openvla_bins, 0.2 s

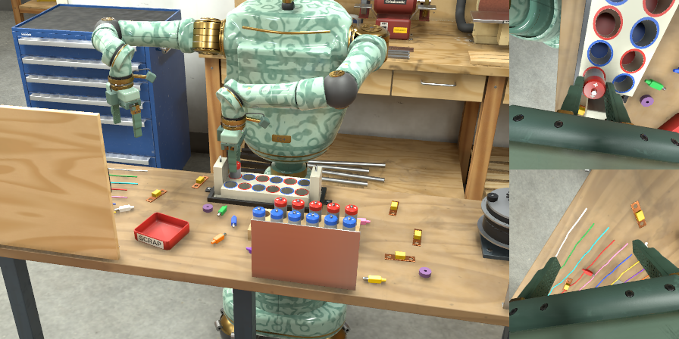R -362 -124 1757, 1 87 49, 63 37 -68, 110. L -56 -14 1754, 1 87 49, -22 48 -85, 31. Base. Camera 917, -1 -87 -49

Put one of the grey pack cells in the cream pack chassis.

128 128 128 128 128 128 255 128 129 128 128 128 128 1 128 128 128
